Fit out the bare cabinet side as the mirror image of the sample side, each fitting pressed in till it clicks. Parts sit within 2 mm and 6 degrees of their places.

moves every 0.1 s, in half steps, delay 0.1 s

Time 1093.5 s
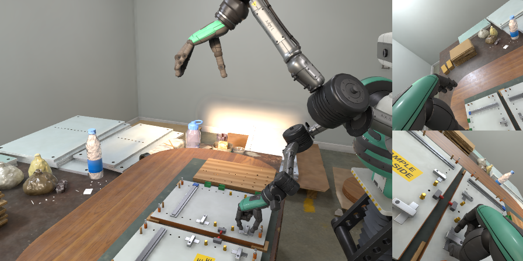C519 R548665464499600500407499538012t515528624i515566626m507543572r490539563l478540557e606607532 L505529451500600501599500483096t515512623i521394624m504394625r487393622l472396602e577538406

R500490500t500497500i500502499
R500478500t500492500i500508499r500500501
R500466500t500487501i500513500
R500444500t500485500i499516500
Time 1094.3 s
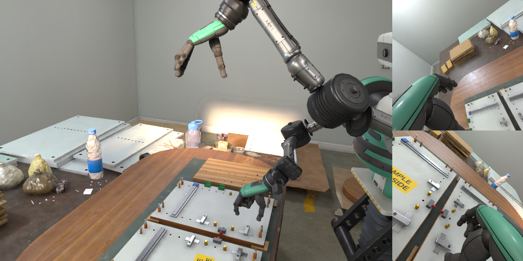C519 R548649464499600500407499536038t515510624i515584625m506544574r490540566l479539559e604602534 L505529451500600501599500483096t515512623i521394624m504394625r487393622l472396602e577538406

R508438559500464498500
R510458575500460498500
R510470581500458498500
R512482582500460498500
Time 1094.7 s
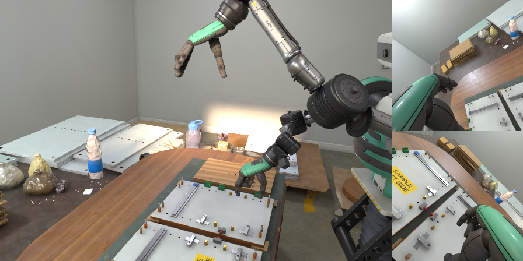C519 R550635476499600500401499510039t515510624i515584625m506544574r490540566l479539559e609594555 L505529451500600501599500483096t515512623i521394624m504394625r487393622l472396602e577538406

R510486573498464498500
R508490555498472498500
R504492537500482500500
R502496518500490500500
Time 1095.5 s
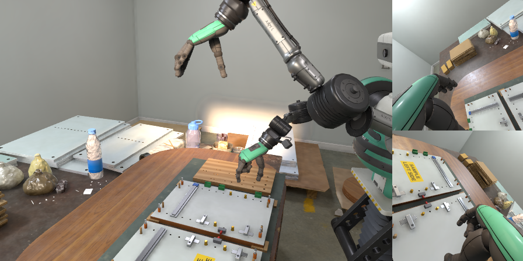C519 R552632491500600500401500484039t515510624i515584625m506544574r490540566l479539559e619589569 L505529451500600501599500483096t515512623i521394624m504394625r487393622l472396602e577538406

R500500500
hold
R500502500
hold
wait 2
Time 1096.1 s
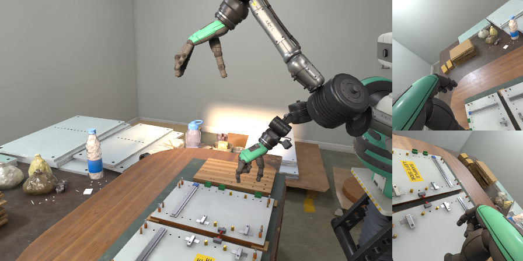C519 R552632491500600500401500484039t515510624i515584625m506544574r490540566l479539559e619590569 L505529451500600501599500483096t515512623i521394624m504394625r487393622l472396602e577538406

hold
hold
hold
hold
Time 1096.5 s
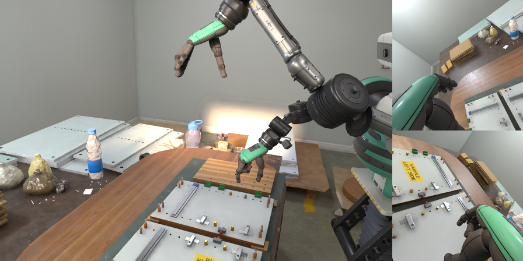C519 R552632491500600500401500484039t515510624i515584625m506544574r490540566l479539559e619590569 L505529451500600501599500483096t515512623i521394624m504394625r487393622l472396602e577538406

R500500500
hold
hold
hold
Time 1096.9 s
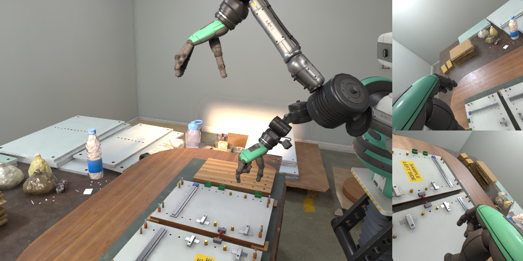C519 R552632491500600500401500484039t515510624i515584625m506544574r490540566l479539559e619590569 L505529451500600501599500483096t515512623i521394624m504394625r487393622l472396602e577538406

done
